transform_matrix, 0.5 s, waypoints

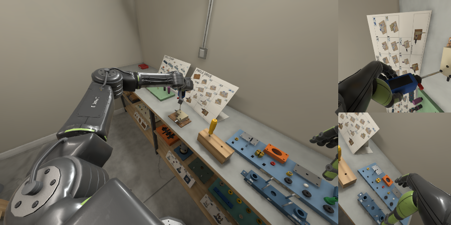R 457 -192 314, 0 0 -100, 100 0 0, 96, tips 15 -12 123, 21 106 124, 4 106 125, -13 107 122, -28 104 102. L 700 370 228, 47 63 -61, -77 64 6, 36, tips 15 -20 124, 22 -71 126, 5 -70 125, -13 -69 122, -27 -69 109. Base. Head 36 40. Camera 94 50 597, 62 45 -64, 58 -81 0
right matrix: 0.001 1.000 -0.003 0.457 1.000 -0.001 -0.001 -0.192 -0.001 -0.003 -1.000 0.314; gripper: 0.096; thumb: 0.015 -0.012 0.123; index: 0.021 0.106 0.124; middle: 0.004 0.106 0.125; ring: -0.013 0.107 0.122; little: -0.028 0.104 0.102
left matrix: -0.429 -0.769 0.474 0.700 -0.442 0.636 0.633 0.370 -0.788 0.062 -0.612 0.228; gripper: 0.036; thumb: 0.015 -0.020 0.124; index: 0.022 -0.071 0.126; middle: 0.005 -0.070 0.125; ring: -0.013 -0.069 0.122; little: -0.027 -0.069 0.109
base: 0.000 0.000 0.000
head: 0.620 0.697

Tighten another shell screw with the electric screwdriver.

right matrix: 0.001 1.000 -0.003 0.457 1.000 -0.001 0.001 -0.192 0.001 -0.003 -1.000 0.314
left matrix: -0.465 -0.701 0.540 0.682 -0.404 0.711 0.575 0.375 -0.787 0.050 -0.614 0.239; gripper: 0.020; thumb: 0.014 -0.060 0.109; index: 0.020 -0.049 0.119; middle: 0.004 -0.059 0.122; ring: -0.012 -0.063 0.120; little: -0.026 -0.067 0.109
head: 0.622 0.697
